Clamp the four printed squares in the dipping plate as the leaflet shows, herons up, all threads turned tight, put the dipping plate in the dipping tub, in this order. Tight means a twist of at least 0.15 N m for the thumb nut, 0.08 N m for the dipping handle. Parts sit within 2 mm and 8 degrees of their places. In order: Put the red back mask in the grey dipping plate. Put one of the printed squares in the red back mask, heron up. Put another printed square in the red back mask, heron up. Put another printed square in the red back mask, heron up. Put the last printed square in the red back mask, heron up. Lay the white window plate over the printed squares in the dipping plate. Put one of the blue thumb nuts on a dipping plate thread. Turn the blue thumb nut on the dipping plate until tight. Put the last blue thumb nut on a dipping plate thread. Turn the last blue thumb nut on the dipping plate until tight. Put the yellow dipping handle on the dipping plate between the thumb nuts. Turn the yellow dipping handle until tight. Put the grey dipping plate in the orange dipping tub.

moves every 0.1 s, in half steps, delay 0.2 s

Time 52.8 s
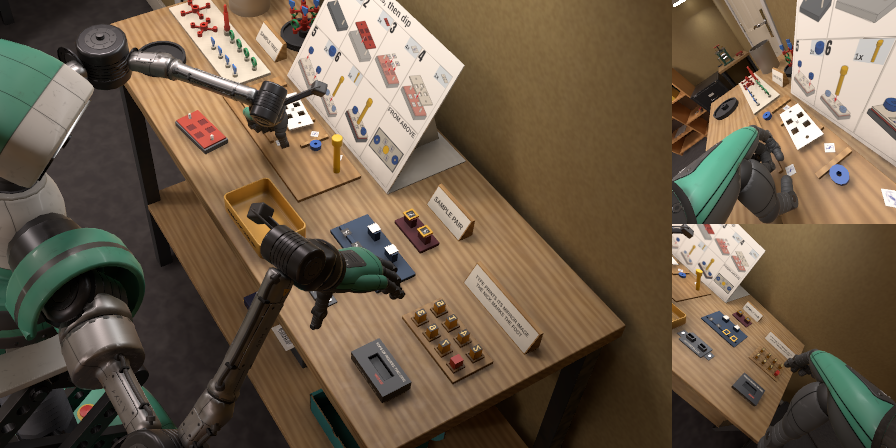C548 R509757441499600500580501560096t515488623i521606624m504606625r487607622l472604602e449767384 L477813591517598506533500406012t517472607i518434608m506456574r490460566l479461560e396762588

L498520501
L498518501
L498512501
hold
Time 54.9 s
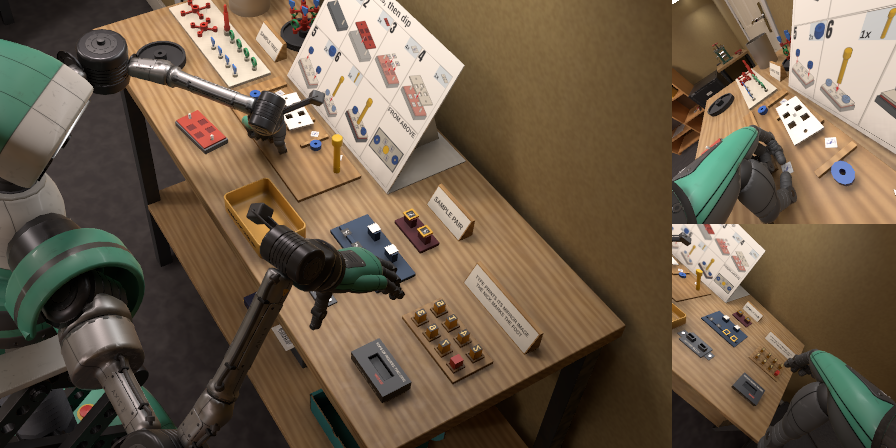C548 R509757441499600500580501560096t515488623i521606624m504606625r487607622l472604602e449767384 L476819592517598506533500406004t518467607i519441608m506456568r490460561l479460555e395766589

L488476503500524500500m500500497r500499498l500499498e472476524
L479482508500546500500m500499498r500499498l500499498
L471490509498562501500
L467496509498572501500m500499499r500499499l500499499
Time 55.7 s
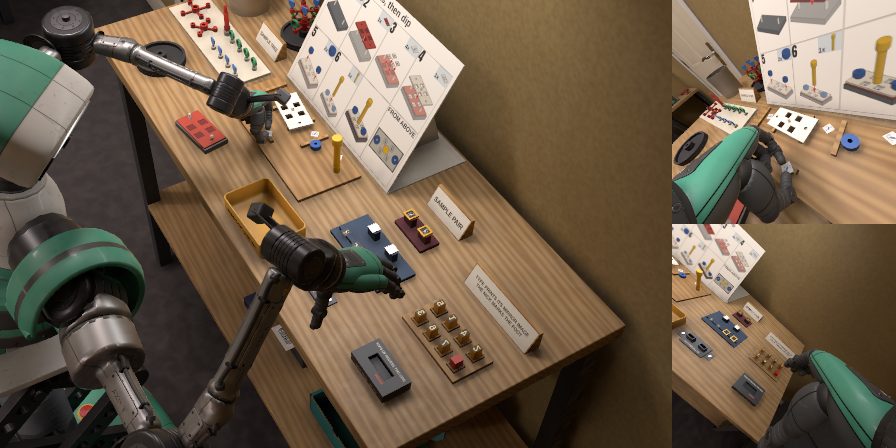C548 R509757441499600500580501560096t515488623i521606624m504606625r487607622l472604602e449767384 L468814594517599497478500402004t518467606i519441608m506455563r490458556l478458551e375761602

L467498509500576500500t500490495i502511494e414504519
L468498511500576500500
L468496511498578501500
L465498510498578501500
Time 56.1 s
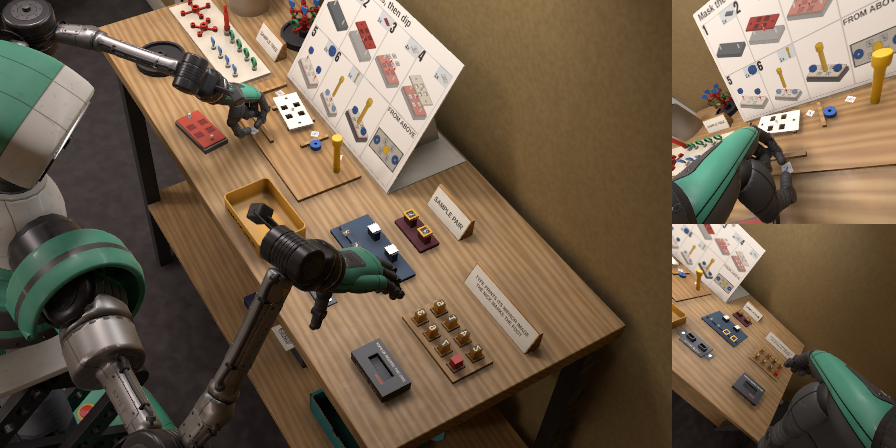C548 R509757441499600500580501560096t515488623i521606624m504606625r487607622l472604602e449767384 L461814595512599488431500428004t518467607i518441608m506455563r490457556l478458551e356761608

L467498509498576501500
L469498508498576501500
L469498508498578501500
L469498508498578501500
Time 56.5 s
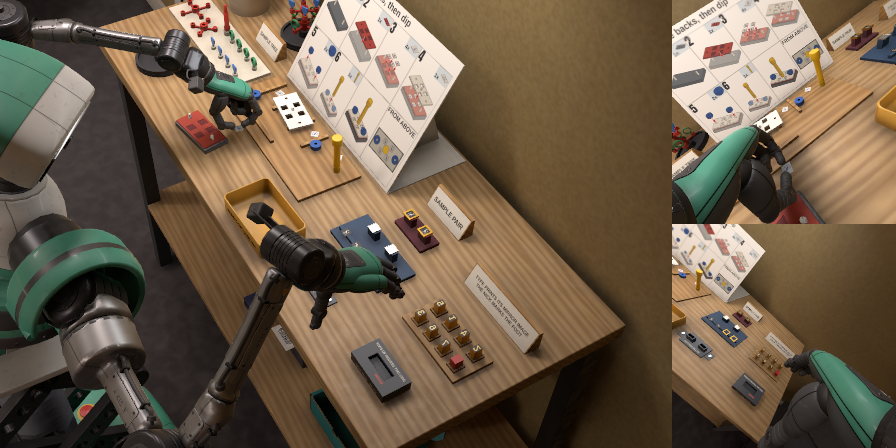C548 R509757441499600500580501560096t515488623i521606624m504606625r487607622l472604602e449767384 L454813597504599484403500474004t518467607i518441608m506455563r490457556l478458551e344763609

L468496506498578501500e515508499
L468496506497578499500e524506500
L471496505499578498500
L475502503500574500500
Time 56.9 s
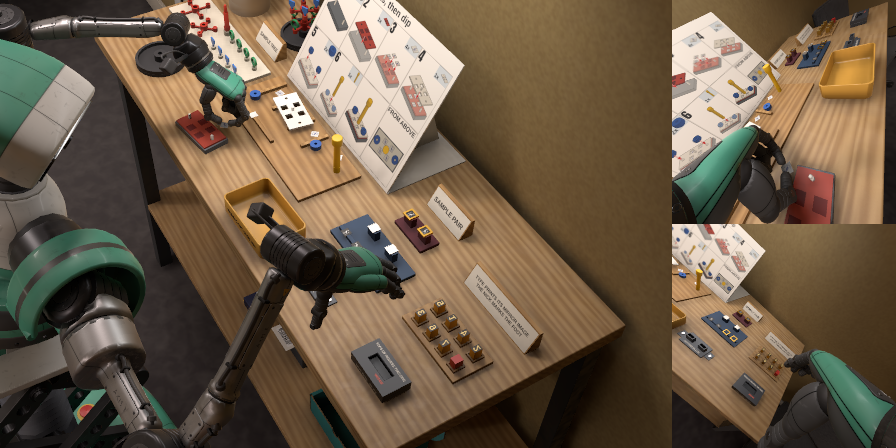C548 R509757441499600500580501560096t515488623i521606624m504606625r487607622l472604602e449767384 L447812599494598484406500534004t518467607i518441608m506455563r490457556l478458551e346766609

L481502502498566501500
L481508502498544501500
L483512501500522500500t500491495i502509495
L487512502t500495497i501506497
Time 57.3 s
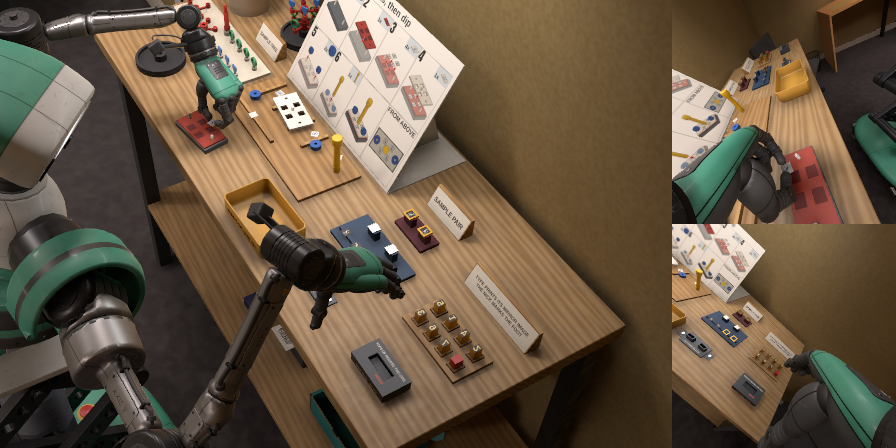C548 R509757441499600500580501560096t515488623i521606624m504606625r487607622l472604602e449767384 L442812600488599488430500571004t518467607i518441608m506455563r490457556l478458551e352768608

L496504500501502502500t500496497i501505497
L500500500
hold
hold
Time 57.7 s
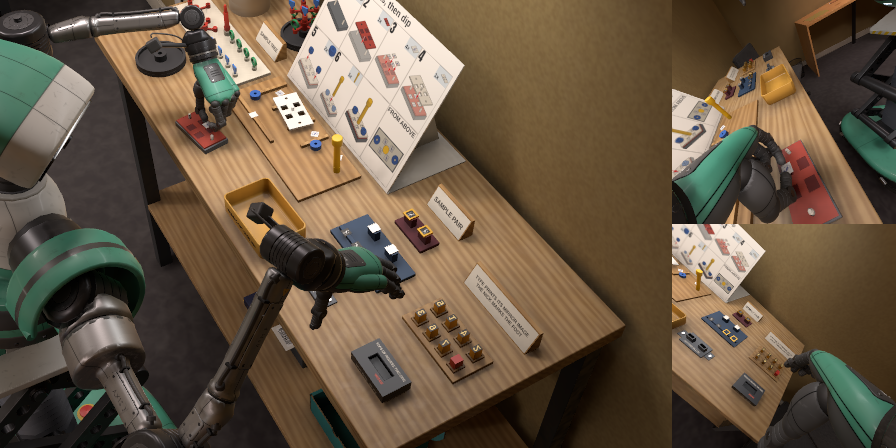C548 R509757441499600500580501560096t515488623i521606624m504606625r487607622l472604602e449767384 L439814600487598489437500578004t518467607i518441608m506455563r490457556l478458551e353769608

hold
L504508500500504500500
L510516502502508499500
L509520500
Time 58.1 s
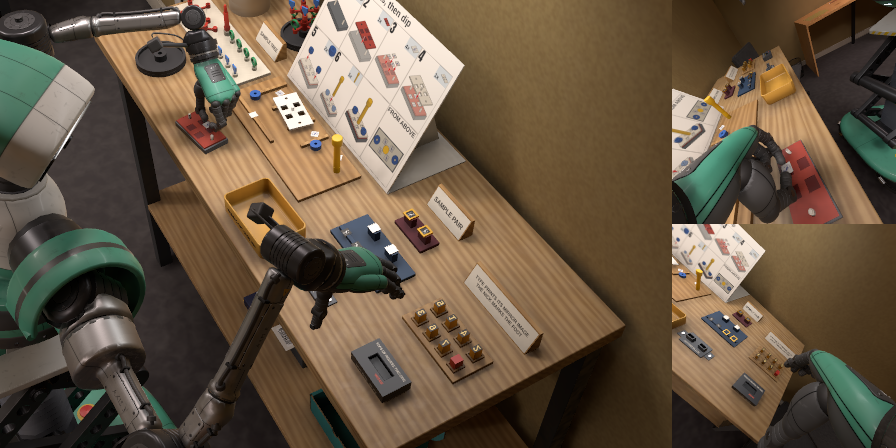C548 R509757441499600500580501560096t515488623i521606624m504606625r487607622l472604602e449767384 L440814600486598489437500578004t518467606i518441608m506455563r490457556l478458551e353768608

L504518500500504500500
hold
hold
Lt499495497i501507497
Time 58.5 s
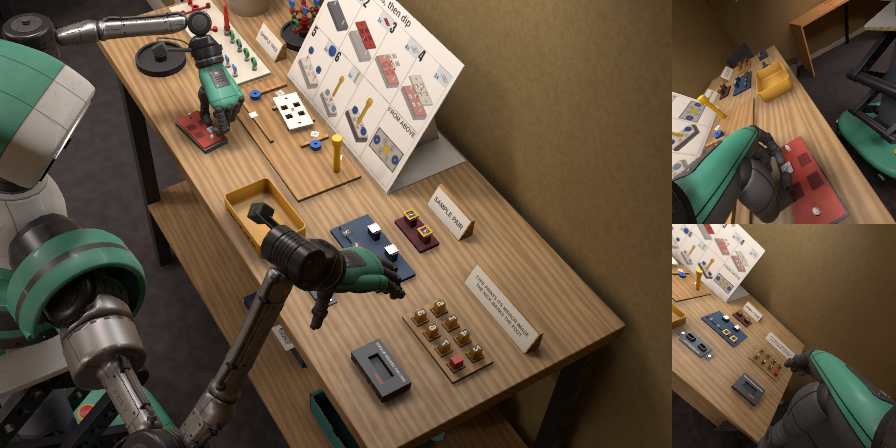C548 R509757441499600500580501560096t515488623i521606624m504606625r487607622l472604602e449767384 L441817600486599490441500580004t518467606i518441608m506455563r490457556l478458551e356770608

Lt500494497
Lt500492496i502509496
L498500501t500491495i502510495
L498498501t500490494i502511494
L498496501t500490495
Lt500493496i502508496
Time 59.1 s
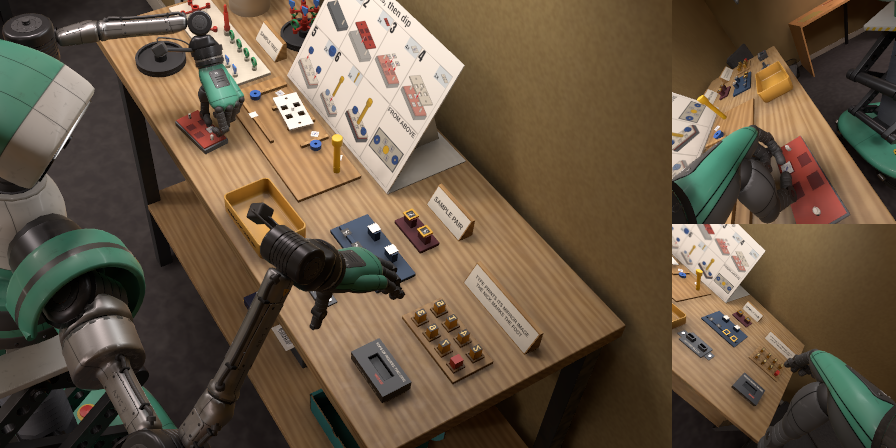C548 R509757441499600500580501560096t515488623i521606624m504606625r487607622l472604602e449767384 L441817600486599490441500580004t518467606i519441608m506455563r490457556l478458551e356770608

L497498499t499496498i501505498
hold
L500502500
L500506500
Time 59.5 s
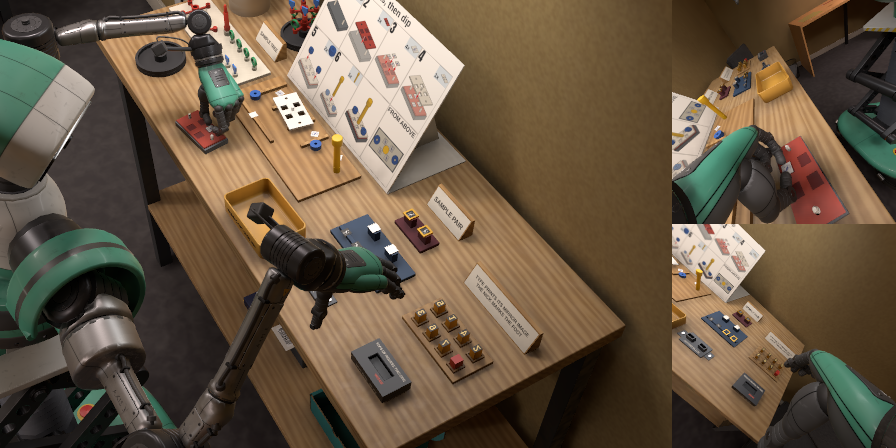C548 R509757441499600500580501560096t515488623i521606624m504606625r487607622l472604602e449767384 L441817600486599490441500580004t518467606i519441608m506455563r490457556l478458551e356770608

hold
Lt501496497i501506497
Lt501494497i501507496
Lt501493496i501508496
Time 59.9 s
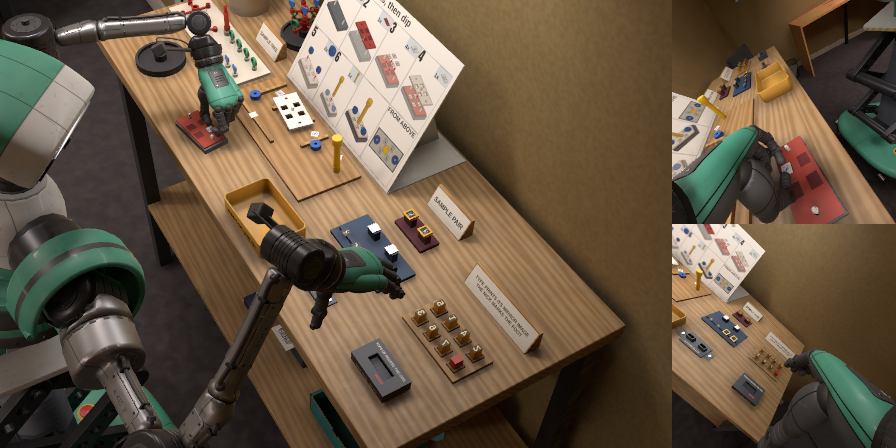C548 R509757441499600500580501560096t515488623i521606624m504606625r487607622l472604602e449767384 L441817600486599490441500580004t517467606i518441608m506455563r490457556l478458551e356770608

Lt500494497i501507497
Lt500498499i501502499
Lt500501500i500499500
Lt500502500
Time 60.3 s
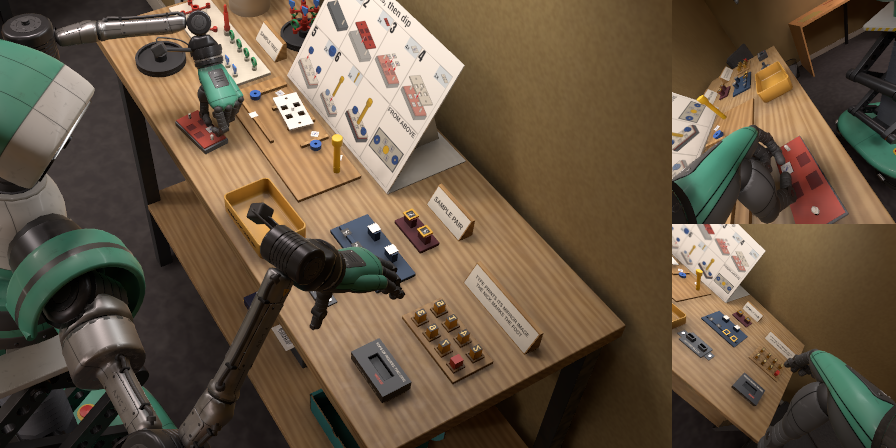C548 R509757441499600500580501560096t515488623i521606624m504606625r487607622l472604602e449767384 L441817600486599490441500580004t518467606i518441608m506455563r490457556l478458551e356770608

Lt500503500i500498500
Lt500503501i500496501
Lt500504501i500495501
Li499496501
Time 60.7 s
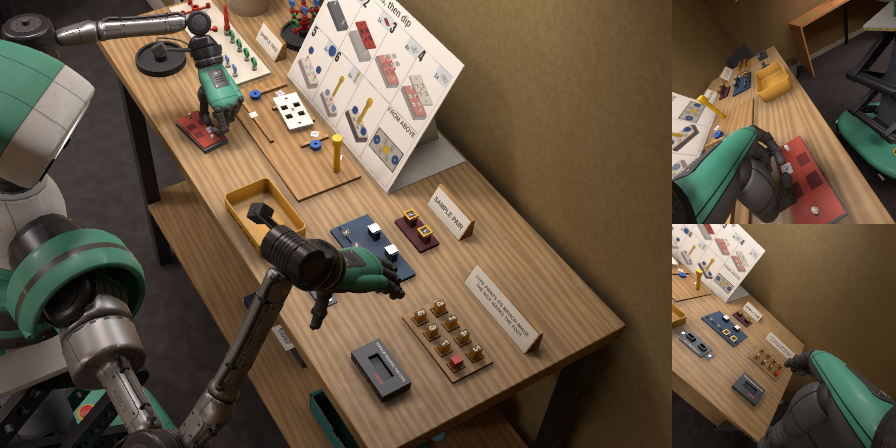C548 R509757441499600500580501560096t515488623i521606624m504606625r487607622l472604602e449767384 L441818600486599490441500580006t518469606i518440607m506455563r490457556l478458551e356770608

Li499496501
Lt500502501
hold
hold
L500494500t499503500i499496500m500501505r500501502l500501501
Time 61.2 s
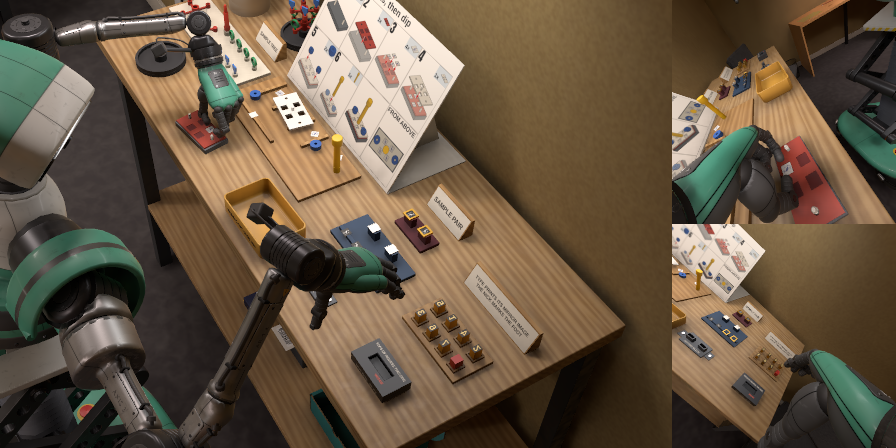C548 R509757441499600500580501560096t515488623i521606624m504606625r487607622l472604602e449767384 L441817600486599490441500580012t518472606i518435608m506455563r490457556l478458551e356770608

L501484502500498500500m500502507r500502506l501502505e498488501
L508474507500490500500t499501500i499498500m500502507r500501505l501501504e496484500
L514474516500476500500t500498500i500501500m500500506r500501503l501501506e494486501
L529482528500458500500i500502500r501502504e494490501
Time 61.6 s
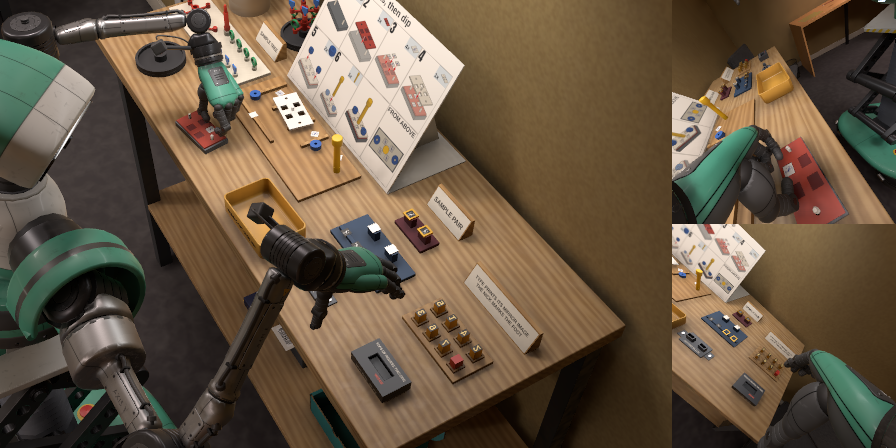C548 R509757441499600500580501560096t515488623i521606624m504606625r487607622l472604602e449767384 L441816601486598490440500580015t517475607i517432608m506457569r490459560l478460554e356769608

L539492539502442499500m500499503l501501503
L546494547502432499500r500500502
L549494548502426499500r500500502l500500501
L549494548502424499500
